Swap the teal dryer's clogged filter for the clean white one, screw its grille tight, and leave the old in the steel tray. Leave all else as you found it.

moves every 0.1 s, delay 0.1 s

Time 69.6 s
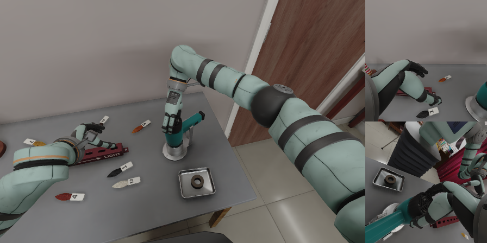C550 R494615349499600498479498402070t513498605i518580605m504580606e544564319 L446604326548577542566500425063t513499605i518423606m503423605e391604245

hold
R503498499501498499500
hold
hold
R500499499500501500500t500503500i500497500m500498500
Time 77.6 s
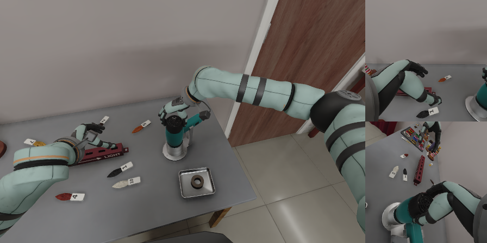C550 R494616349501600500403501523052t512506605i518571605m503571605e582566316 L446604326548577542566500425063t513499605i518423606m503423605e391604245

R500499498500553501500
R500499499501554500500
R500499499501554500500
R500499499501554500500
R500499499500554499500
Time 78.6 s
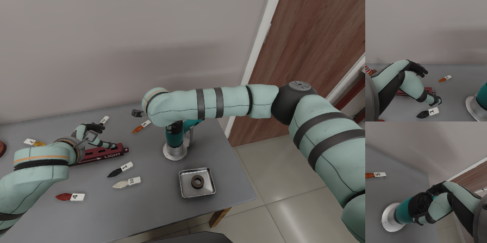C550 R494616349500600500536500593052t513507605i518571605m503571605e561564320 L446605326548577542566500425063t513499605i518423606m503423605e392605245

R501498499500499500500t501515499i499489499m500495499
R501498499500498500500t500505500i500496500m500498500
R501498498500497500500t500499500i500501500m500501500
R501498498500497500500i500501500m500501500
R501499499500498500500t499498500i500502500m500502500
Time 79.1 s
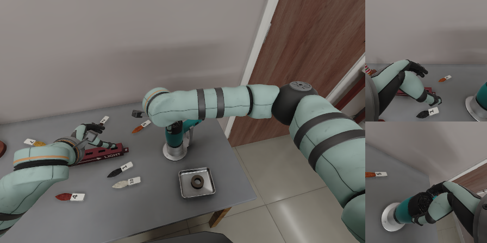C550 R494616349500600500532500595055t514505605i518573605m503572605e561564320 L446604326548577542566500425063t513499605i518423606m503423605e391604245

R501499499500494500500t499497500i500502500m500502500
R501498499500475500500t499494500i500505500m500507500
R501498499500456500500i500507500
R502499499500448501500i500505500e542503492
R502499499500445501500i500502500
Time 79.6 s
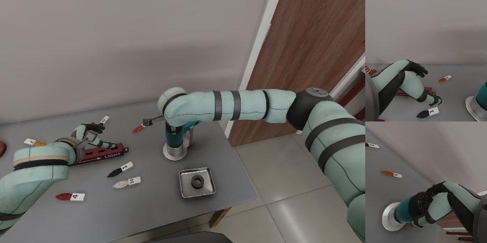C550 R494616349501600500476501597068t513499605i518581605m503579605e574567318 L446604326548577542566500425063t513499605i518423606m503423605e391604245

R501498499500445501500
R500499499500445500500
R500499500500445500500
R501498501499445501500
R501497501499446501500
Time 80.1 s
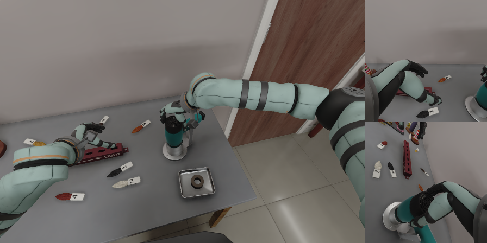C550 R494616349502600500407502537069t513499605i518581605m503580605e584564316 L446604326548577542566500425063t513499605i518423606m503423605e391604245

R499497500499446501500
R499498499499445501500
R499498499500445501500
R499498498500445501500
R500498498500445500500
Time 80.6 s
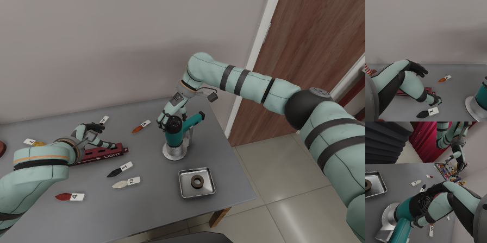C550 R494616349500600500421500439069t513499605i518581605m503580605e569567319 L446604326548577542566500425063t513499605i518423606m503423605e391604245

R500498499501445499500
R500498499501449499500
R501498498501469499500
R502498498501489498500
hold
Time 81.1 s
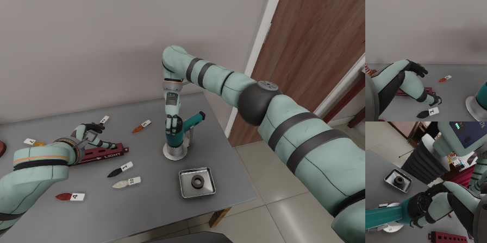C550 R494616349499600499489499401069t513499605i518581605m503580605e542563319 L447604326548577542566500425063t513499605i518423606m503423605e392604245

hold
hold
hold
Rt500504500i499495500m500495500
hold
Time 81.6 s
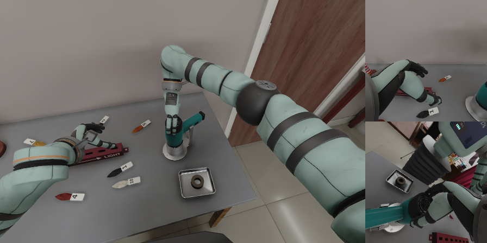C550 R494616349500600500489500401069t513499605i518581605m503580605e541563319 L446604326548577542566500425063t513499605i518423606m503423605e391604245

Ri500495500m500495500
Rt500503500i500496500m500495500
Rt500503500i500495500m500495500
Rt500503500i500495500m500495500
Rt500503500i500495500m500495500
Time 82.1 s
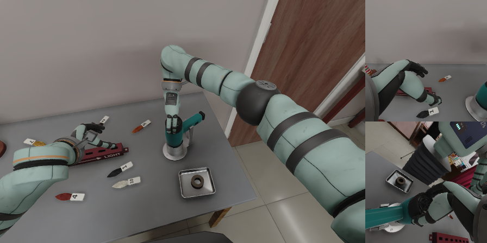C550 R494616349500600500489500401056t513504605i518572605m503572605e541563319 L446604326548577542566500425063t513499605i518423606m503423605e391604245

Rt500505500m500498500
Rt501521498i500488499m501494499
Rt502535494i499479497m501489498
R501499499500511500500t502538491i499476496m501487497
R501499499500531500500t502539489i499474494m500484496e533511502
R501499498500545501500
R502499499500549501500t502538490
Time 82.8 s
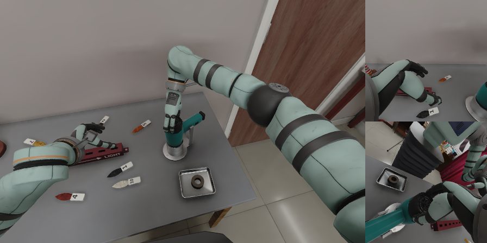C550 R494616349501600500459500409051t513507605i518570605m503570605e548565320 L446604326548577542566500425063t513499605i518423606m503423605e392604245

R502499499500550500500
R501499499500550500500
R501499499500550501500
R501499499501550501500
R501499499501549500500
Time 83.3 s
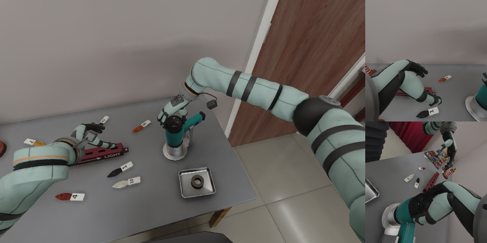C550 R494616349500600500402500481051t512506605i518570605m503570605e575571317 L446604326548577542566500425063t513499605i518423606m503423605e391604245

R501499499500549500500
R501499498500550500500e510495498
R501500498500550500500
R500500499500550500500
R500499499500550500500
